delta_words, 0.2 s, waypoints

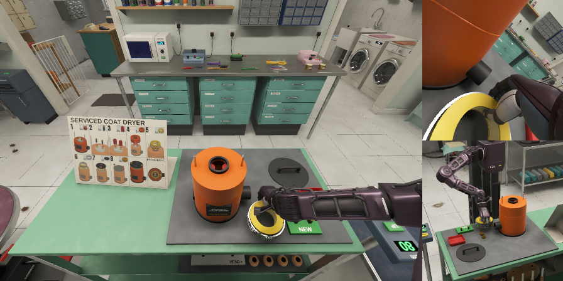R 189 587 310, 0 100 0, -1 0 100, 16, tips 13 24 104, 20 53 105, 5 53 105, -8 36 47, -18 35 43. Base. Camera 653, 0 66 75, 100 0 0

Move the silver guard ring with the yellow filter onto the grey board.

R down 12 near 1 tipaway 0 close 15t502523491i498489496m500491496r500500500l501499501 B500500500
